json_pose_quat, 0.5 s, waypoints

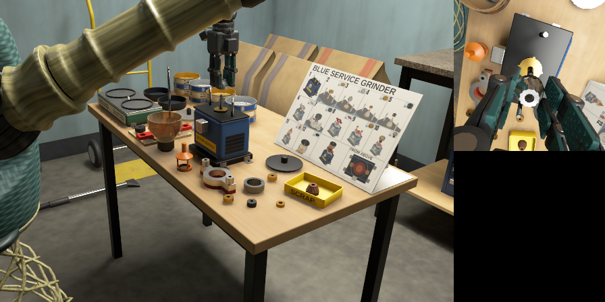R 741 -99 248, -1 -1 -100, 99 -15 0, 33. Base. Camera -152 -1059 611, 63 66 -41, 73 -68 2
{"arm": {"position": [0.741, -0.099, 0.248], "rotation": [0.003, 0.759, 0.651, -0.007], "gripper": 0.033}, "base": [0.000, 0.000, 0.000]}

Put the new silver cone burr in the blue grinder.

{"arm": {"position": [0.741, -0.094, 0.232], "rotation": [0.001, 0.760, 0.650, -0.001], "gripper": 0.029}, "base": [0.000, 0.000, 0.001]}
